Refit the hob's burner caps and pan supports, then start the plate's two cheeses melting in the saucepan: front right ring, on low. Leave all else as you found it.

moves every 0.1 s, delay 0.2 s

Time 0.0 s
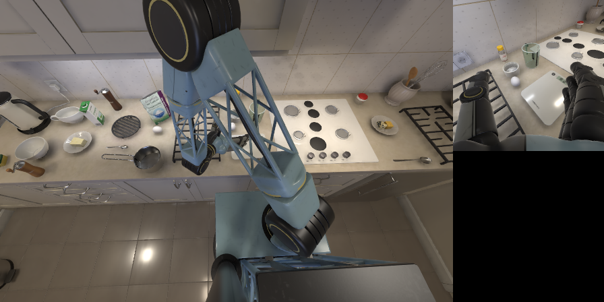C560 R505671376551533579581513442152t500408676i530590678m500590678r470590678e486533326

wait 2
R500499500
Re504500496
Re507500493
Re509501492
Re510501491
Re512501489
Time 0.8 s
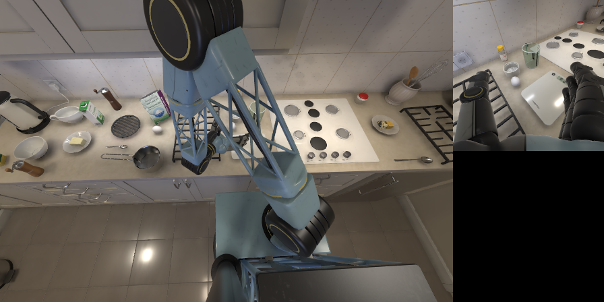C560 R505669376551533579581513442152t500408676i530590678m500590678r470590678e488532325

Re514502487
Re515503486
Re516503485
Re517504484
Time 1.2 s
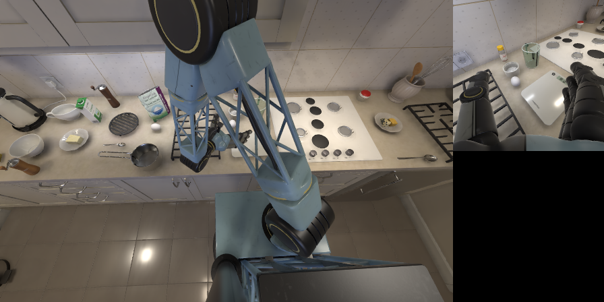C560 R505662375551533579581513442152t500408676i530590678m500590678r470590678e494525319

Re518505483
Re518506482
Re518507482
Re518507482
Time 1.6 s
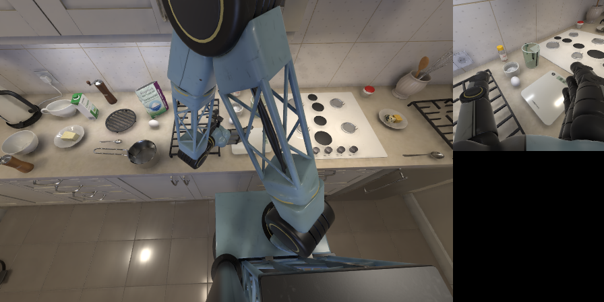C560 R505654375551533579581513442152t500408676i530590678m500590678r470590678e500519314

Re518508482
Re517509482
Re517510482
Re517510482
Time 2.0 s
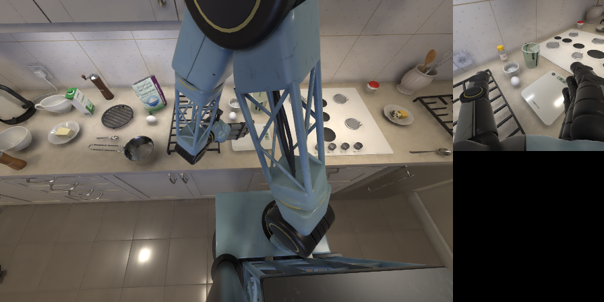C560 R505644375551534579581513442152t500408676i530590678m500590678r470590678e509513305

Re516510484
Re513509486
Re510508489
Re508508491
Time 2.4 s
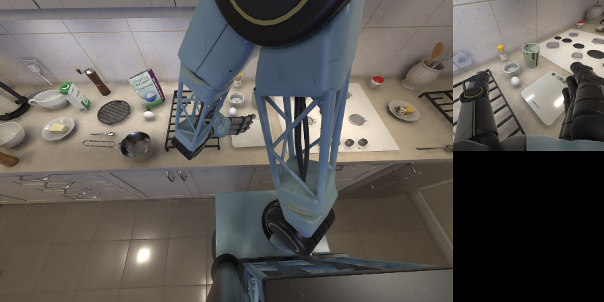C560 R505636375551534579581513442152t500408676i530590678m500590678r470590678e514508300

R500501500e507507493
Re505505495
hold
hold
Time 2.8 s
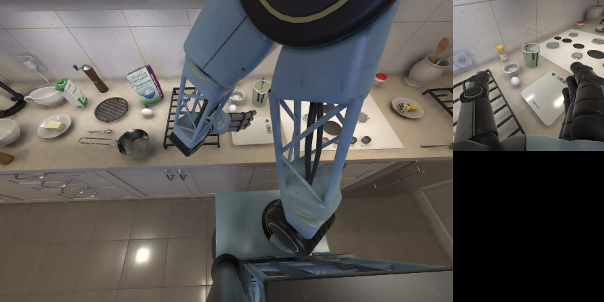C560 R505631375551534579581513442152t500408676i530590678m500590678r470590678e518506295

hold
Ri500501500r500501500
Ri500508497r500508497
Ri500517491r500517491
Ri500528483r500528483
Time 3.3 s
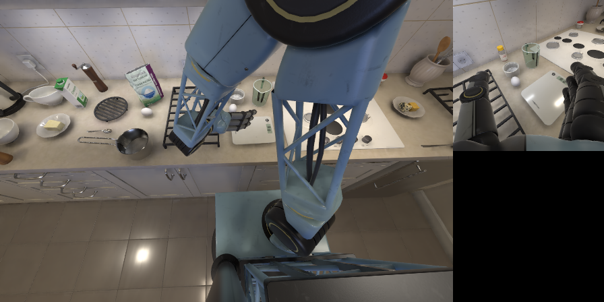C560 R505630375551533579581513442152t500408676i530592678m500590678r470592678e519505295

hold
Ri500518487r500518487
Ri500509492
Rr500505496
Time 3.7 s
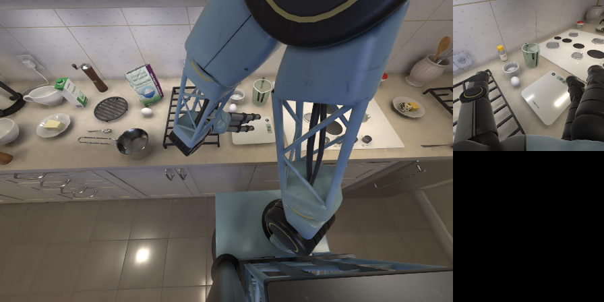C560 R505630375551533579581513442152t500407676i530618663m500590678r470618663e519505295

Ri500502498
Rr500501499
Re498501496
hold
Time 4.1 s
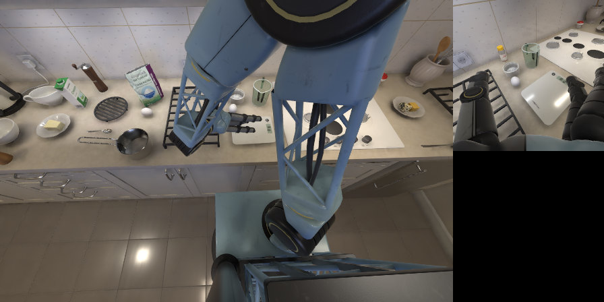C560 R505630375551533579581513442152t500407676i530625657m500590678r470625657e519505295

R500500500e495500492
Re494500492
hold
Re495500493
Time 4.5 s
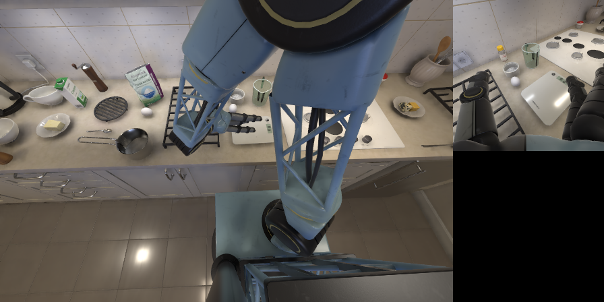C560 R505630376551534579581513442152t500407676i530624657m500590678r470625657e518505293

hold
Re494500492
hold
Re494500492
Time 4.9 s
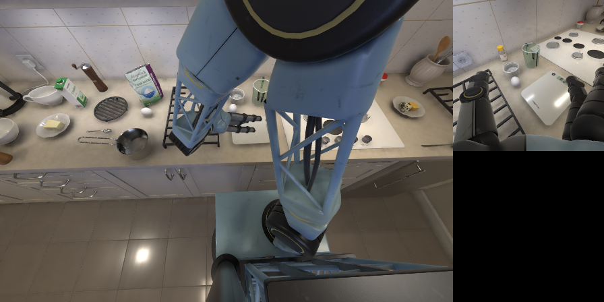C560 R505630376551533579581513442152t500407676i530624657m500590678r470625657e516505291

hold
Re494501492
hold
Re494501492
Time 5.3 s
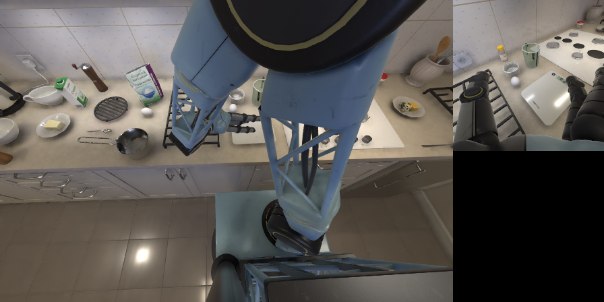C560 R505630376551533579581513442152t500407676i530624657m500590678r470625657e514505288

hold
Re494501492
R503500502t500502500m500498500
R508500509498500501500t500506500m500494500
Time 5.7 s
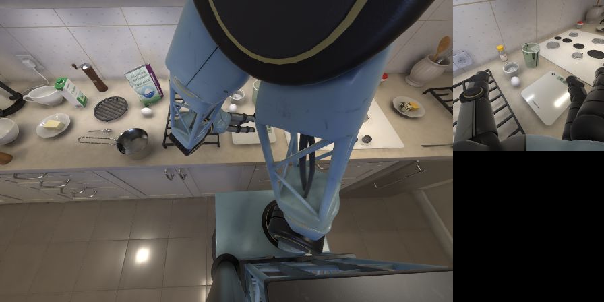C560 R505630376551533579581513442152t500407676i530624657m500590678r470625657e512505284

R516500519496500502500t500509500m500491500
R524499530493500503500t500510500m500490500
R532499536492500503500t500510499m500490499
R542500539491499504500t500509499m500490499
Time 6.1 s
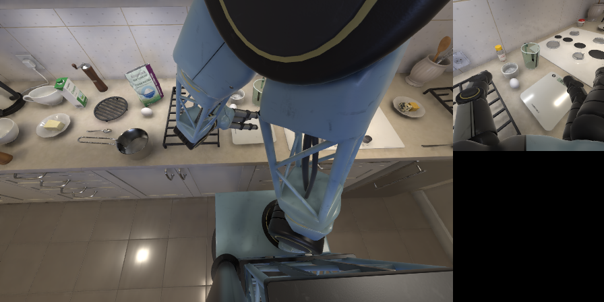C560 R511630383551539577580512441141t500416676i530624657m500581679r470625657e516504285

R549501538491499504500t500507500m500490500
R554502535491499504500t500506500m500490500
R556504531492499504500t500506500m500489500
R558506528493500504500t500507500m500488500e515499506
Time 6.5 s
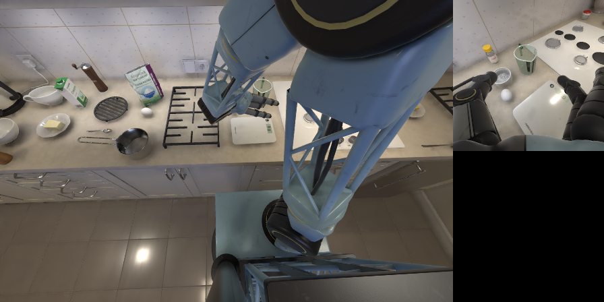C560 R529631398548550572580508440120t500425676i530624657m500568678r470625657e526502288

R559506526493500503500t500508500m500490500e510500508
R559506525493499503500t500508500m500495500
R560507524493500503500t500509500m500497500
R561508523494500503500t500509500
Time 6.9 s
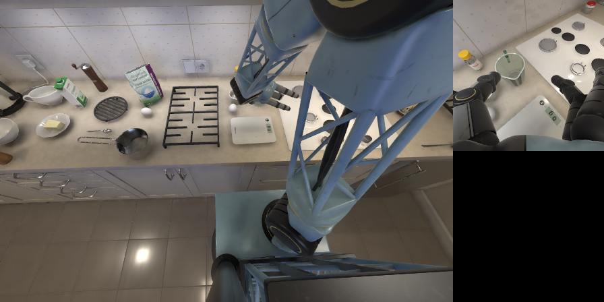C560 R553633409546559566580505440100t500433676i530624657m500556678r470625657e531502291

R559509523494500503500t500499500m500496500
R559511522493500503500t500507500i500496503m500482499r500496504
R560512522493500503500t500499499i500501500m500499500r500499500
R560513522494500503500t500504499m500504500r500500499e494515540
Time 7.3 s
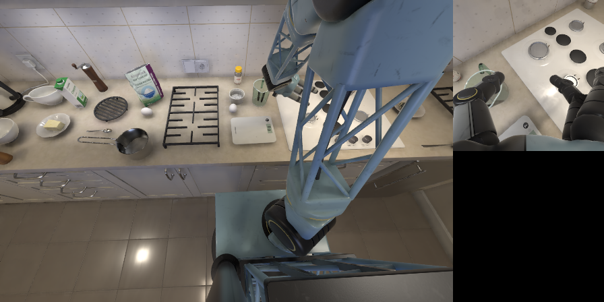C560 R574637418544566561580503439092t500438676i530624657m500554678r470625657e532504298

R558514522494500503500t500504500m500507501r500502498e489519545
R553514521494500503500t500503500m500504500
R550514520494500502500m500502500e489526548
R552515520494500502500e498529549
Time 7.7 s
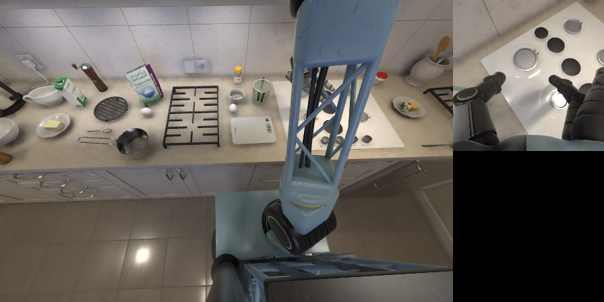C560 R598643427541573554579501439088t500442676i530625656m500553678r470624657e530510315

R556516520494500503500e507532552
R558517522493500503500e513535553
R557517522493500503500e519536551
R552516519494500502500e522534544
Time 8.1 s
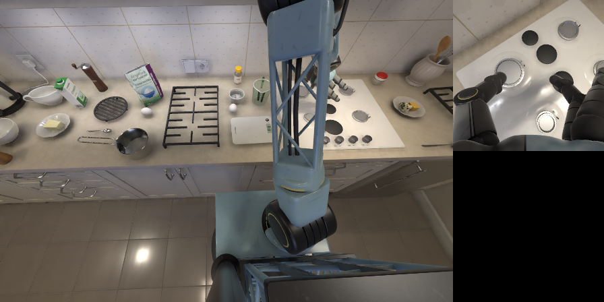C560 R620649435537580547580499439088t500443676i530625656m500554678r470625657e527522336

R544514516496500502500e523529535
R532510513497500501500
R522506509498500501500
R511503505
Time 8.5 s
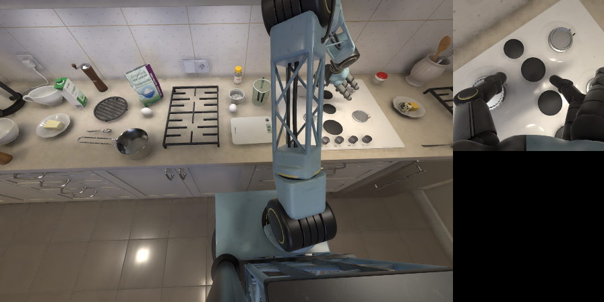C560 R640656442535585540580496440088t500443676i530625656m500554678r470625657e535536355

hold
R500500500
hold
R500501500t500501500
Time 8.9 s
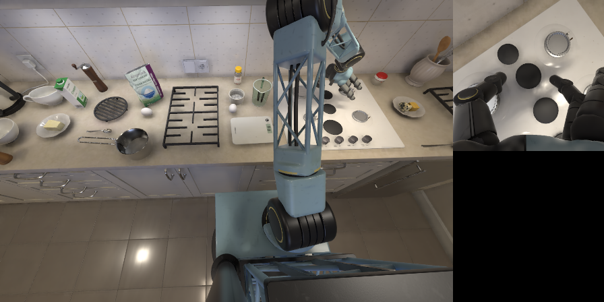C560 R644657444534586539580496440088t500443676i530625656m500554678r470625657e538541359

R502507500
R503515501
R506524502
R506528503
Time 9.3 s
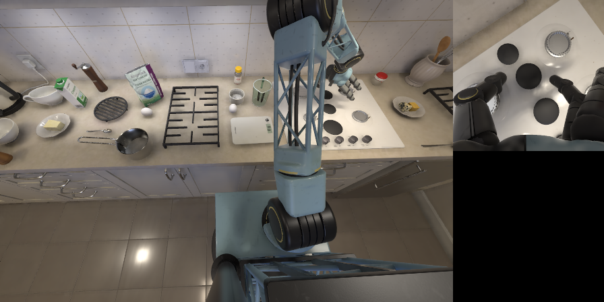C560 R645660445534586539580496440088t500443676i530625656m500554678r470625657e540542360

R504525502
R501520501
R500513499
R500508499
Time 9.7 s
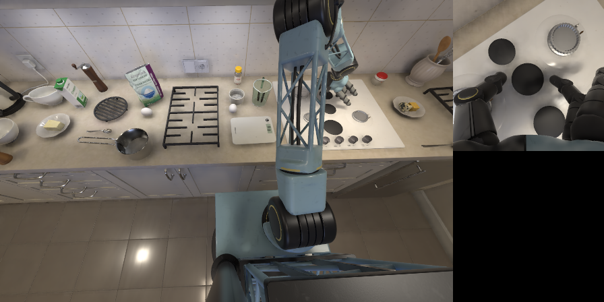C560 R647670445534586539580496440088t500443676i530625656m500554678r470625657e544546364

R500505499
hold
R500504500
hold
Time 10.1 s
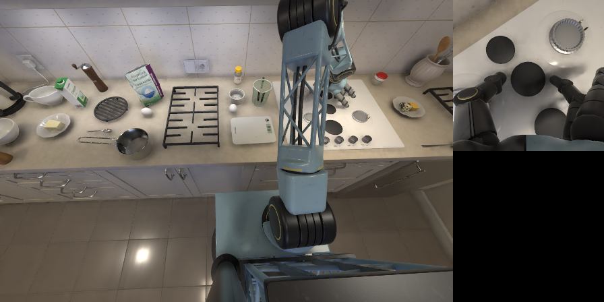C560 R647672446534585540580497440088t500443676i530625656m500554678r470625657e546546364

Rt500502500m500499500
Rt500505500m500496500
Rm500495500
Rt500506500m500495500
Rm500495500
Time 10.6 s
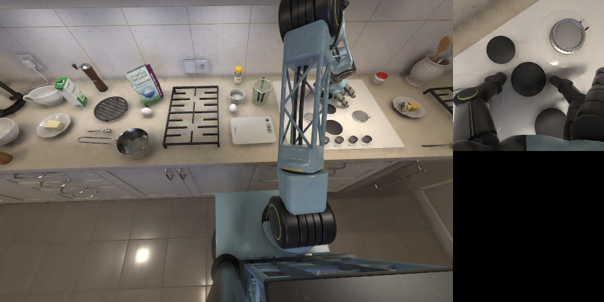C560 R647672446533585540580497440087t500444676i530625656m500554678r470625657e547545364

Rm500495500
Rm500495500
Rt500506501m500495500
Rm500495500
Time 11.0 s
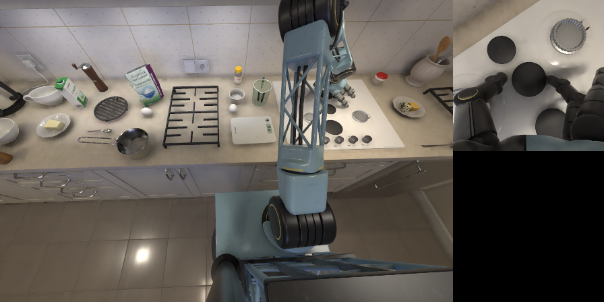C560 R647672446533585540580497440080t500445675i530625656m500548678r470625657e547545364

Rm500495500
Rt500505500m500495500
Rt500505500m500495500
Rt500501500m500495500
Rt500499500m500495500
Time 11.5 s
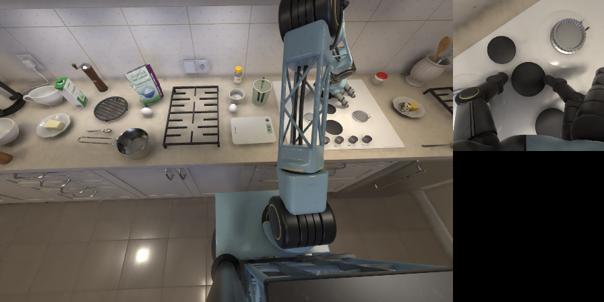C560 R647672446533585540580497440072t500446676i530625656m500541678r470625657e547545364

Rt500499500m500495500
Rt500501500m500494500
Rt500501500m500494500
Rt500501500m500494499
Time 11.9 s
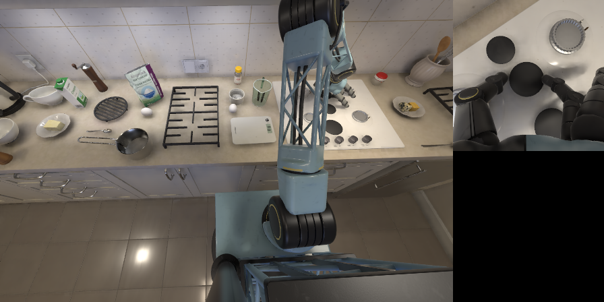C560 R647672446533585540580497440069t500445676i530625656m500537678r470625657e547545364

Rm500494499
Rm500494499
Rm500495500
hold
Rm500495500
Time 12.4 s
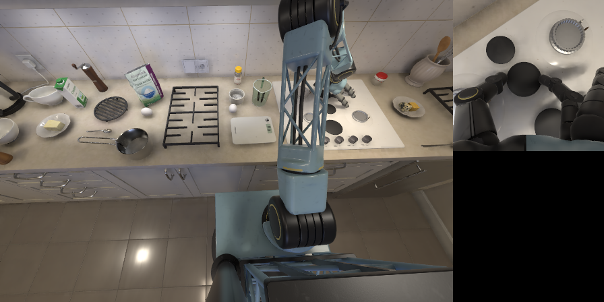C560 R647672446533585540580497440062t500445675i530625656m500530678r470625657e547545364

Rm500495500
Rm500494500
hold
Rm500493499
Rt500501500m500493499
hold
Rm500493499
hold
Rm500493499
hold
Rm500493499
hold
Rm500492499
hold
Rt500501501
R498504501499500500500m500492499
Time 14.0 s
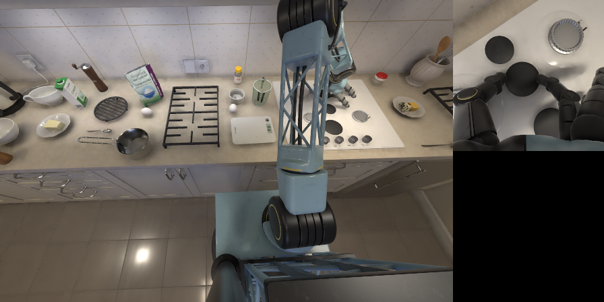C560 R647672445534585540580496440060t500443675i530625656m500526679r470625657e546546364

Rm500492499
Rt500501500m500491498
Rm500491498
hold
hold
Rt500501500
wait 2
Rm500496498
Rt500511500i500497503m500482493r500497502
Rt500524498i500493506m500465484r500493506
Rt500535495i500493506m500452474r500493506
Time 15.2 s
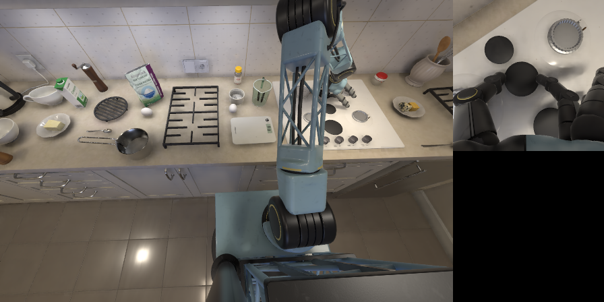C560 R647671445534585539579496439060t500442676i530625657m500525679r470625657e546546364

Ri500493506r500492506
Ri500492506r500492506
Ri500492506m500457475r500492506
Ri500492506r500492505
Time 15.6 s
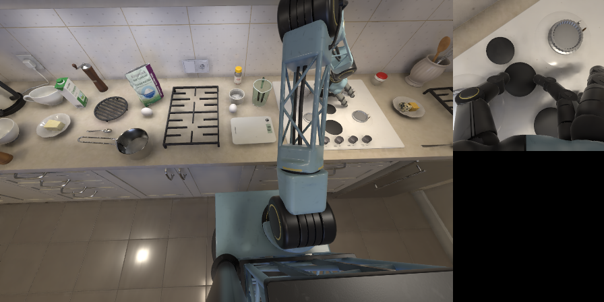C560 R647671446534585540579497439048t500449675i530618663m500520678r470616664e546545364

Ri500492505r500492505
Rr500492505
Ri500497502r500492505
Ri500496502r500492504
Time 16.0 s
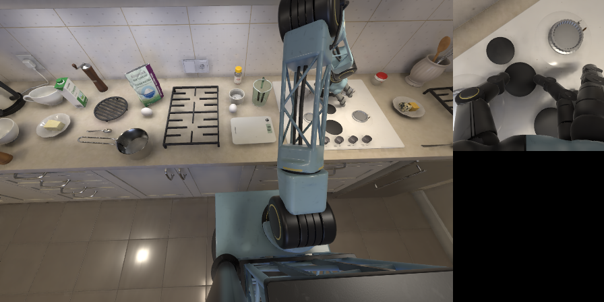C560 R647671445533585540579498439048t500449675i530607671m500520678r470606670e547545364

R499506500
R499505500i500498501r500494503
R499504501i500497501r500493503
R498503501
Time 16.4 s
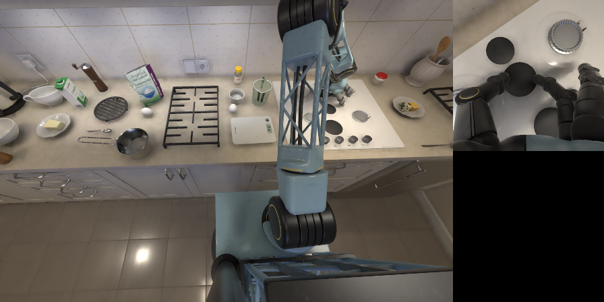C560 R647671445534585540579497439048t500449675i530602673m500520678r470602673e546545364

R498502500
R499501500i500496502
R499499500i500495502r500496502
R499497500
